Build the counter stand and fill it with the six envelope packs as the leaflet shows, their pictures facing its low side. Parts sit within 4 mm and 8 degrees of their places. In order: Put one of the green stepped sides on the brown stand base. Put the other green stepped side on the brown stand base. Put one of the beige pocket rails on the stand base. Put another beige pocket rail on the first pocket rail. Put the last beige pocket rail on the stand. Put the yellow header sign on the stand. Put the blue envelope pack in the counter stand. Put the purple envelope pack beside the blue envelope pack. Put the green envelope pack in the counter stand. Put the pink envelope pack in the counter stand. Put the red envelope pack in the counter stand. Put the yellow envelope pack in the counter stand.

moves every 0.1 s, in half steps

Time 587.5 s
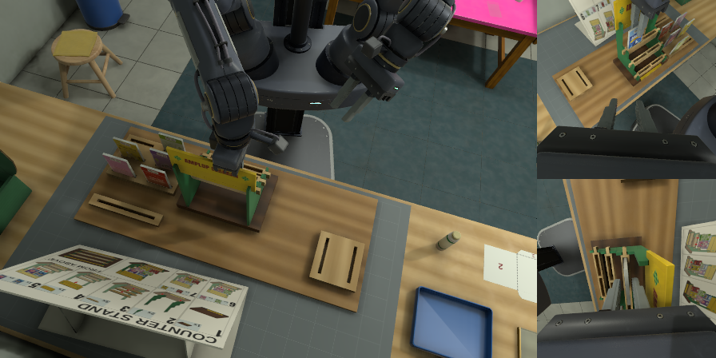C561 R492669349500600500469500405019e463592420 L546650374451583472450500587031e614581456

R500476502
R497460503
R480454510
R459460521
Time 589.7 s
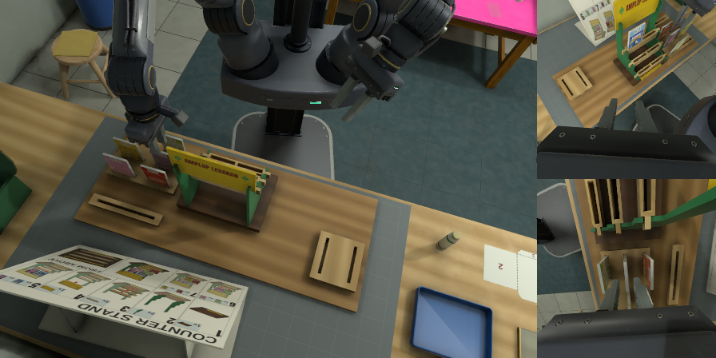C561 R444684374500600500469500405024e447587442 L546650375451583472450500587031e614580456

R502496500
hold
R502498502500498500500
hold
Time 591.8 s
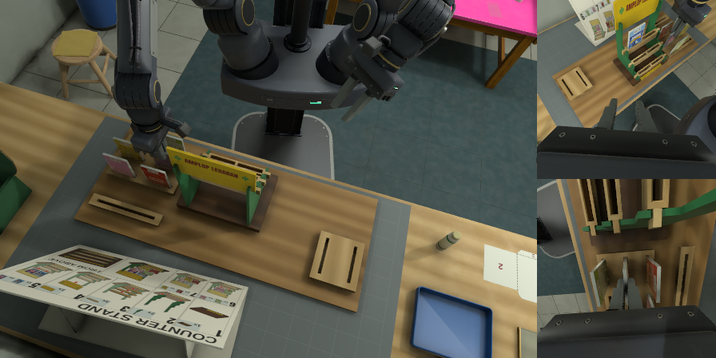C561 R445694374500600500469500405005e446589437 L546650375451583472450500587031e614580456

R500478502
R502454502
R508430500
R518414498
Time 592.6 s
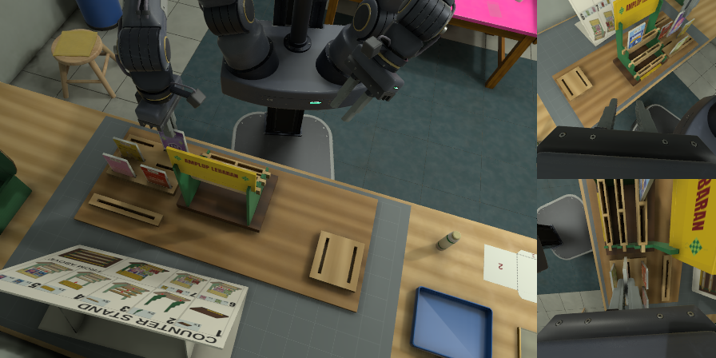C561 R457665371500600500469500405005e451584446 L546650375452583472450500587031e614580456

R581446467
R576462453
R564480444
R545496441e510522439
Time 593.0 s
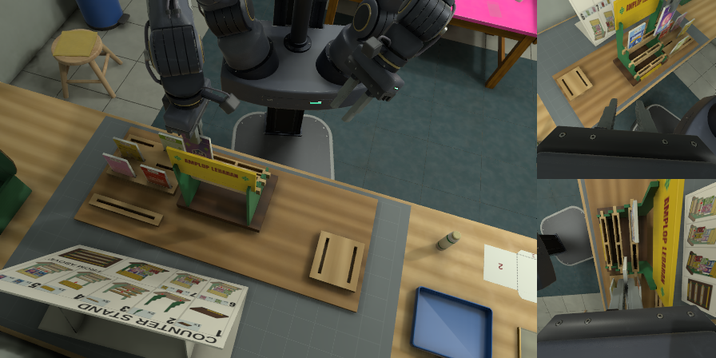C561 R471658362500600500469500405005e455585437 L546650374452583472450500587031e614580456

R525506454e504520450
R514510470
R507506486
R503502497
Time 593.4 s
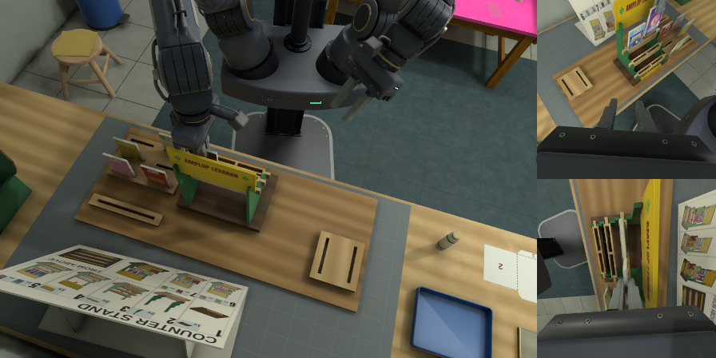C561 R475660355500600500469500405005e456588430 L546650374451583472450500587031e614580456

hold
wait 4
R498500502
hold
hold
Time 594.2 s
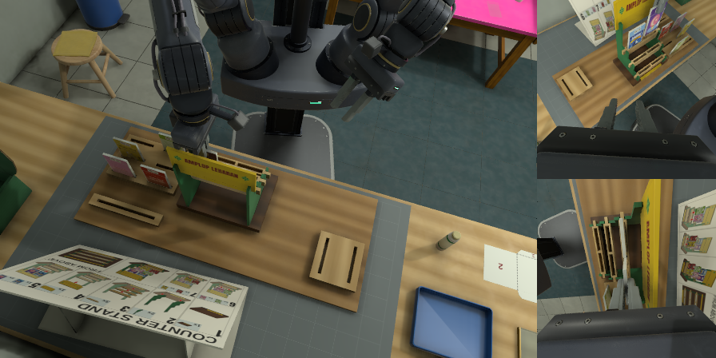C561 R475660355500600500469500405005e456588430 L546650374451583472450500587031e614580456

hold
R500504502
R498510502
R498516502
R500518502
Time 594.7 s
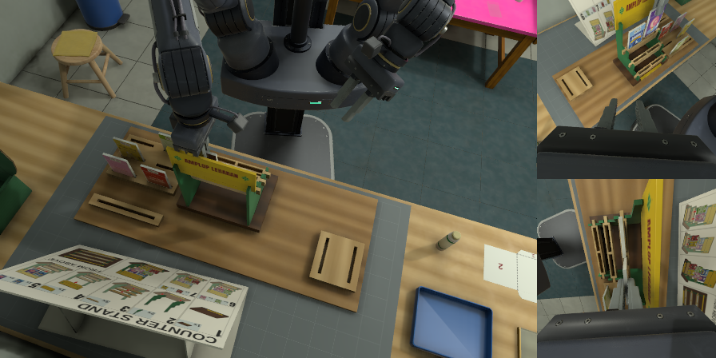C561 R474662355500600500469500405005e455588429 L546650374451583472450500587031e614580456

R500522502
R500524502
R498522502
R498520502
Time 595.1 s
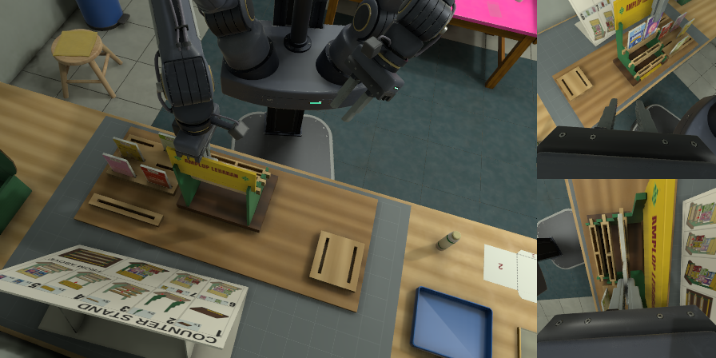C561 R474667355500600500469500405005e455589428 L546650374451583472450500587031e614580456

R500512502
hold
hold
R500502502500500500514
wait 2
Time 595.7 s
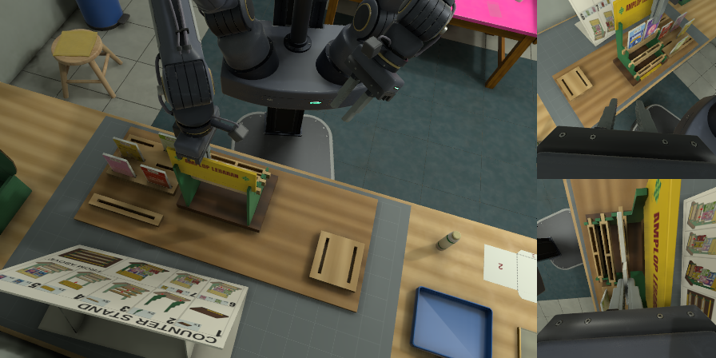C561 R474668355500600500469500405005e455589428 L546650375451583472450500587031e614580456

hold
hold
hold
hold
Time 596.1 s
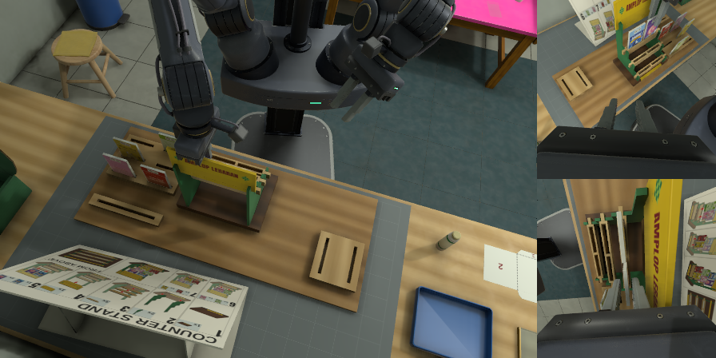C561 R474669355500600500469500405019e455589428 L546650374451583472450500587031e614580456

R500484502
R500466502500500498500
R493452506497500497500
R484452510496500493500
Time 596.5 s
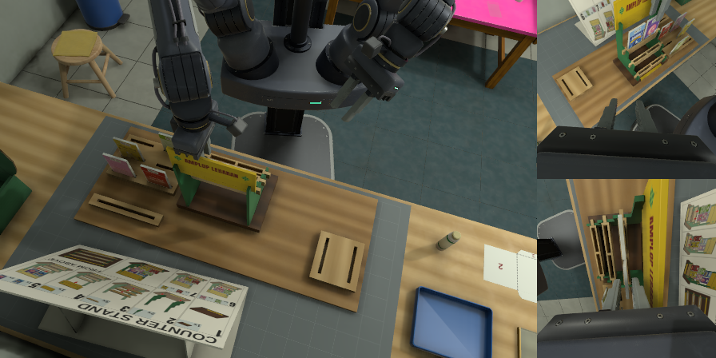C561 R474663355501600499469500405019e455588430 L546650374451583472450500587031e614580456

R470466525495500487500
R456488542494500483505
R451512557493500479500
R453532567492500473500
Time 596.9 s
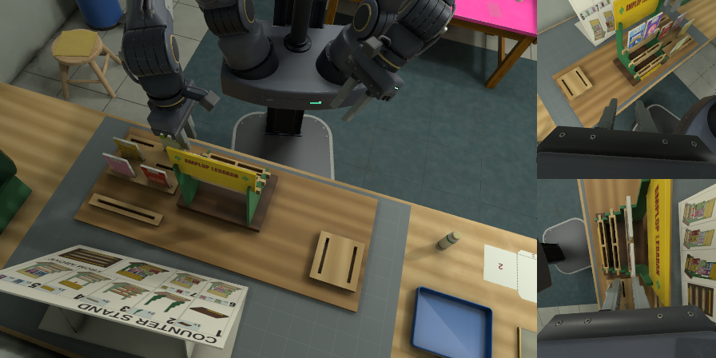C561 R467660361511599496469499405019e451585442 L546650375451583472450500587031e614580456

R457548566492500471500
R456562562491500469500
R456568554492500473500
R453568549493500479500
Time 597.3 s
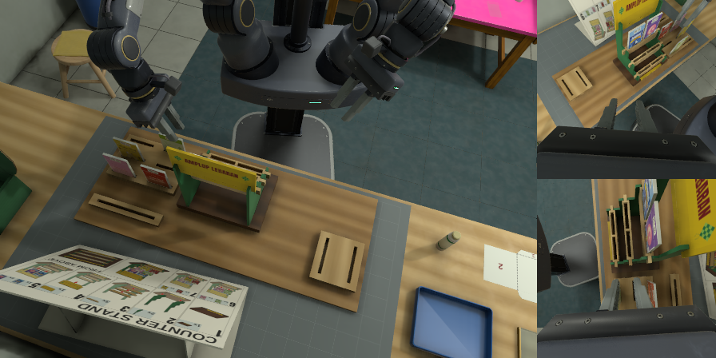C561 R456673376534593489469500405024e447584452 L546650375451583472450500587031e614580456

R455562546495500487500
R458550544496500493500
R467536538
R478522529500500498500
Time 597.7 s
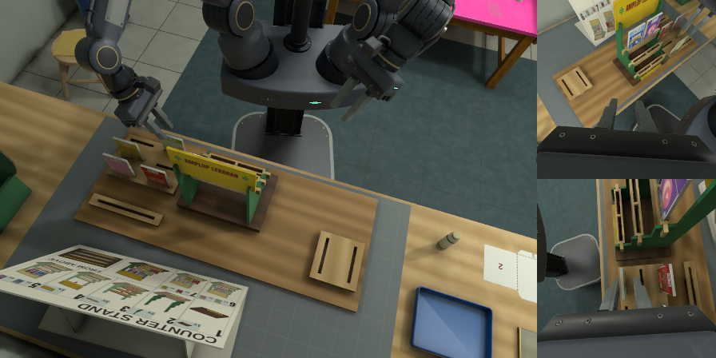C561 R447684384541590486469499405024e444586453 L546650375451583472450500587031e614580456

R488512519
R494504509
hold
hold
R502500502
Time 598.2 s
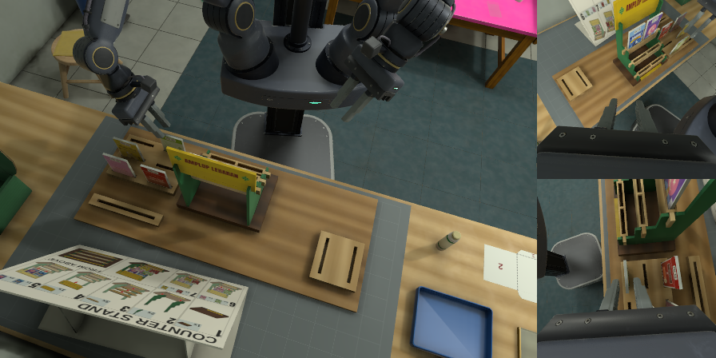C561 R445686387542590486469500405024e444586453 L546650374452583472450500587031e614580456

R506508501
R510520500
R514530499
R516532497
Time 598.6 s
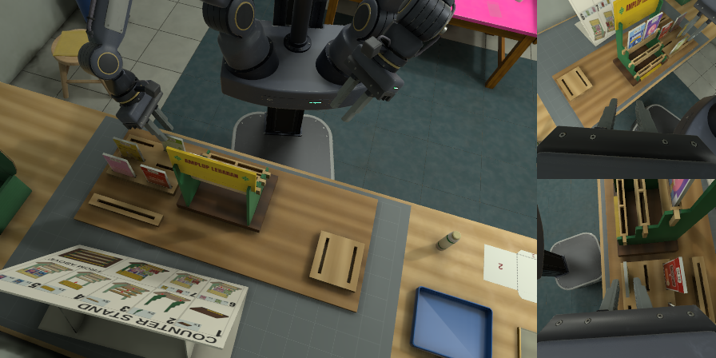C561 R447690386542590486469500405024e443587451 L546650374452583472450500587031e614580456

R514524497
R510516500
hold
hold
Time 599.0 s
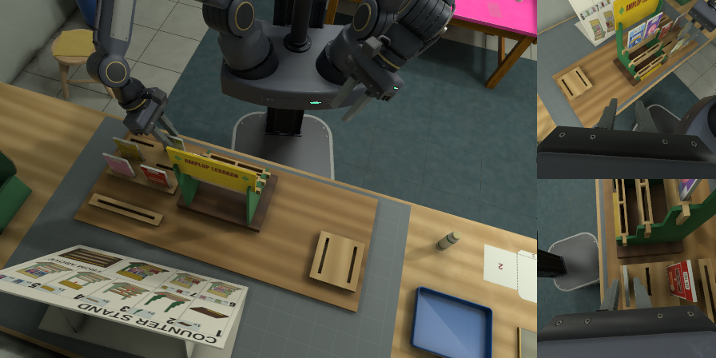C561 R449694386542590486469500405024e441588449 L546650375451583472450500587031e614580456

hold
R502500502500498500476
hold
R502500500500500500500
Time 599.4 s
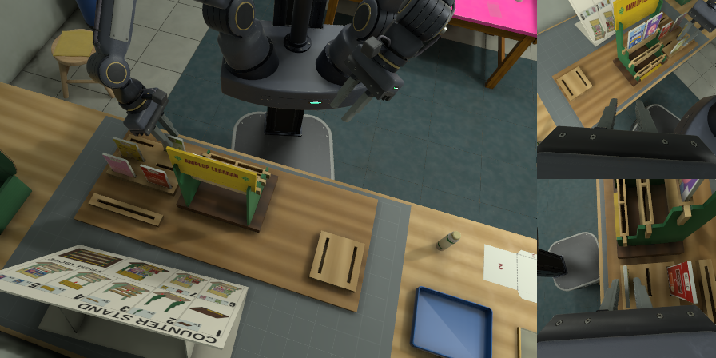C561 R449695386542590487470500405024e441588448 L546650375452583472450500587031e614580456

hold
R500498502
hold
hold
hold
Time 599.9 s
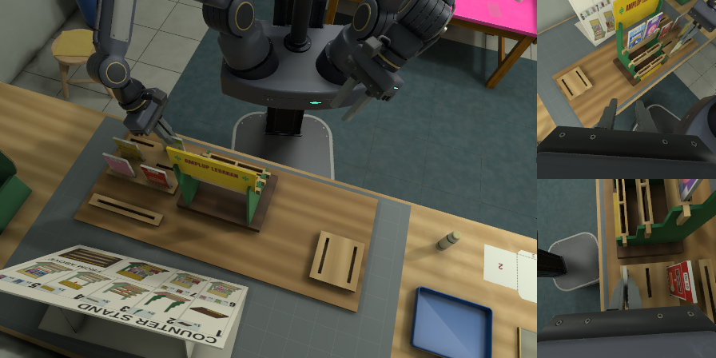C561 R449694386542590487469500405005e441588448 L546650375451583472450500587031e614580456

R500480502
R502458502
R508438500
R518430496
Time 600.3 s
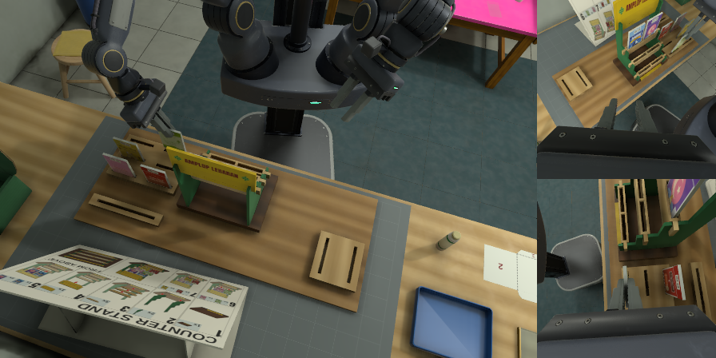C561 R450685385542590486469500405005e444586452 L546650375452583472450500587031e614580456

R542430485
R564438476
R582446470
R589456467
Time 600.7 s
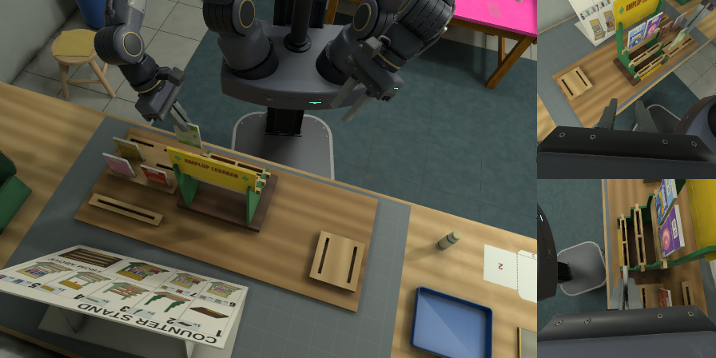C561 R464672380541590487469500405005e449583456 L546650374452583472450500587031e614580456

R590466463
R591472458
R588484451e495512458
R584494443e494516442
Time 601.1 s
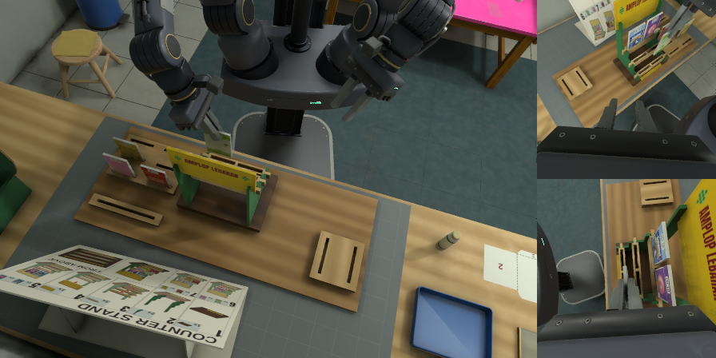C561 R481668371541590487470500405005e449584450 L546650375452583472450500587031e614580456

R572502444e499516439
R559504453e505514446
R545504464
R530502475498502500500
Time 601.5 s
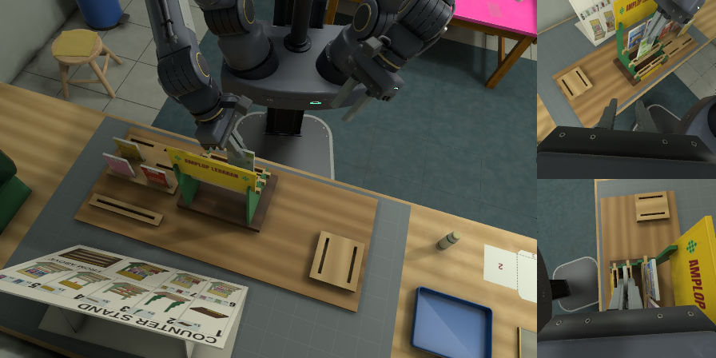C561 R495669359542590487469500405005e450587438 L546650374451583472450500587031e614580456

R514502489
hold
hold
hold
R500504502
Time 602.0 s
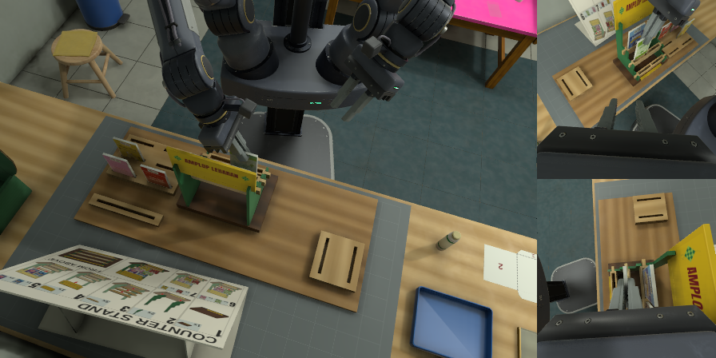C561 R496669358541590486469500405005e450587436 L546650375451583472450500587031e614580456

R500510502
R500514502
R498518502
R498522502
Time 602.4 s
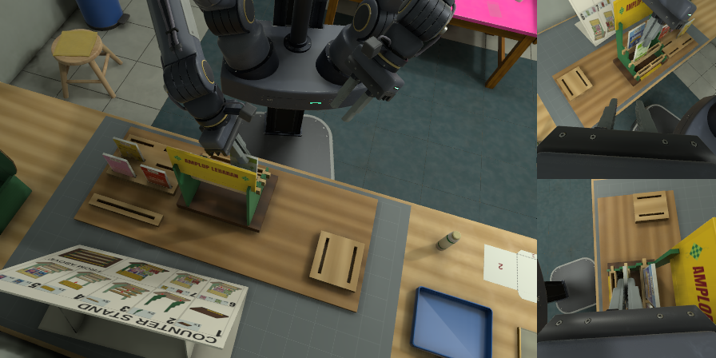C561 R496672358541590486469500405005e450588435 L546650374451583472450500587031e614580456

R500524502
R500524502
R500520502
R500510502500500498500
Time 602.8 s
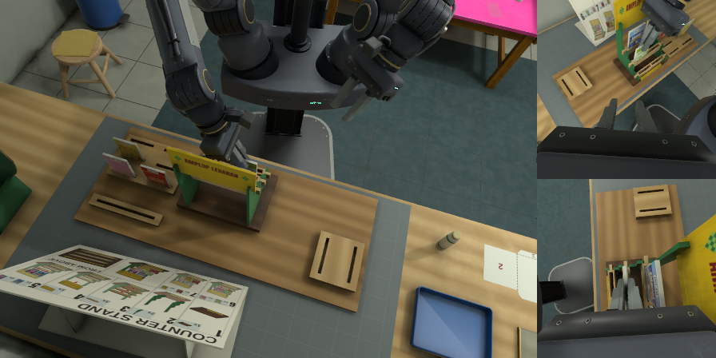C561 R496678358541590486469500405005e450589433 L546650374451583472450500587031e614580456

hold
hold
hold
R500500502500500500514
hold
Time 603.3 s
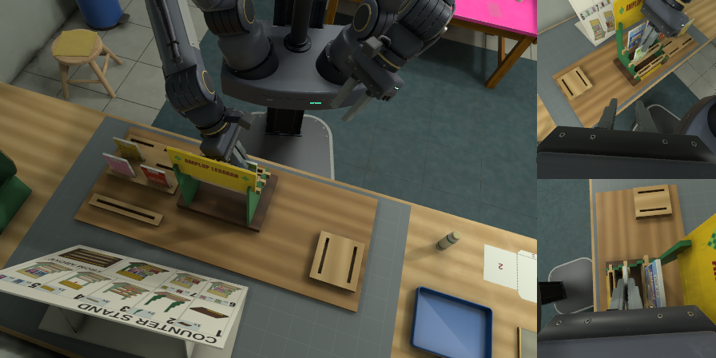C561 R496678358542590486469500405005e450589433 L546650375451583472450500587031e614580456

hold
hold
hold
hold
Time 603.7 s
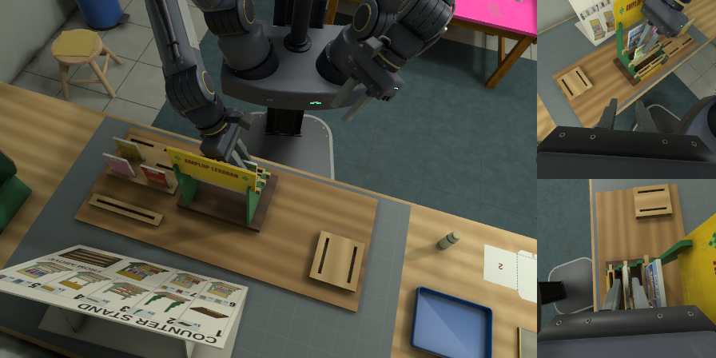C561 R496678358542590486469500405019e450589433 L546650374451583472450500587031e614580456

R497488505
R491468506
R473450510
R454438516
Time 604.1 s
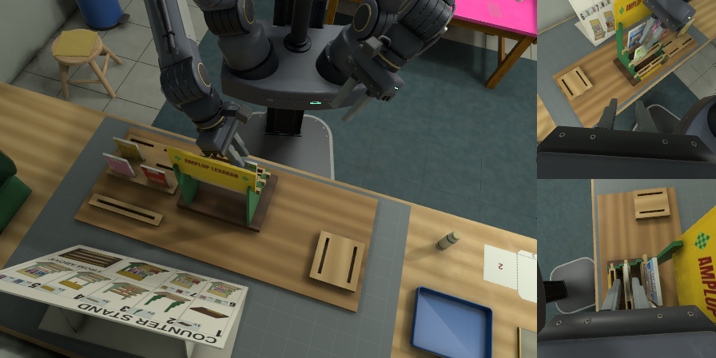C561 R495674359542590486469500405019e450588437 L546650374451583472450500587031e614580456

R433444522
R416466530
R405490532502500500505
R401510533
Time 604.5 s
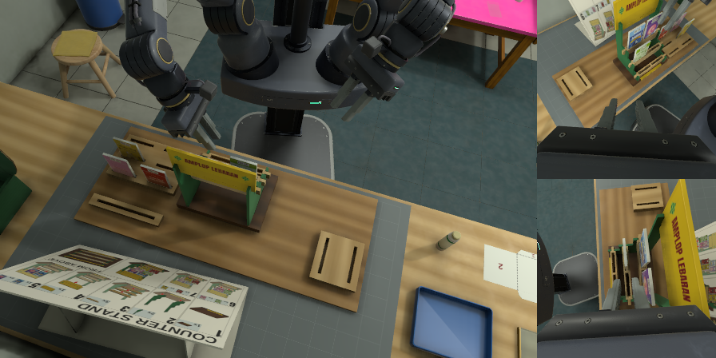C561 R477665365542590486469500405019e448585447 L546650375451583472450500587031e614580456

R402524529
R405534526500498498500
R405540522
R405540516
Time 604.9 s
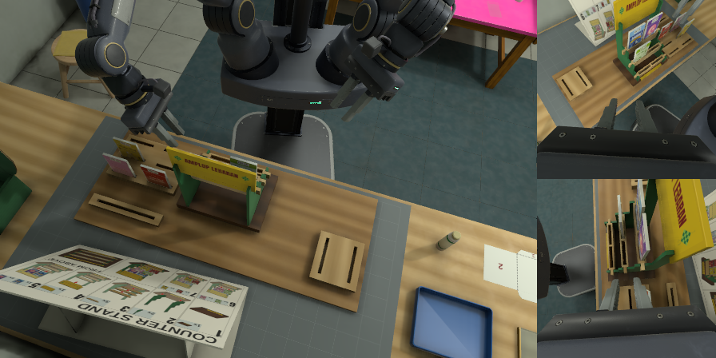C561 R455672370543589486469500405024e444587448 L546650375451583472450500587031e614580456

R406538510498500500500e466524485
R403538506
R402534502500500498500
R403530496
